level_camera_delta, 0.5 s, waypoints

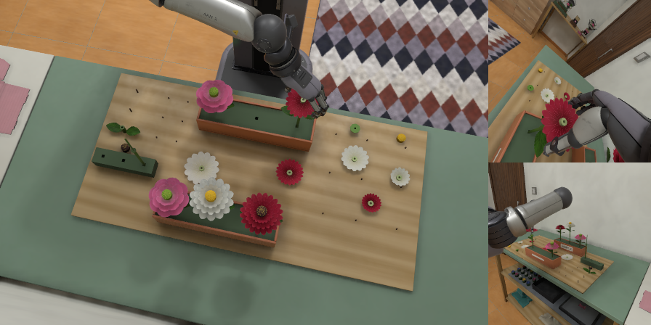R 122 863 444, 0 100 0, 82 0 -58, 73, tips 12 -4 105, 18 79 106, 3 84 105, -10 78 102. Base. Camera 1859, -1 95 32, 100 1 0

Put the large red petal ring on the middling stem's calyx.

R501502500500500500485t501504501i500498500m500500500r500500500 B500500500
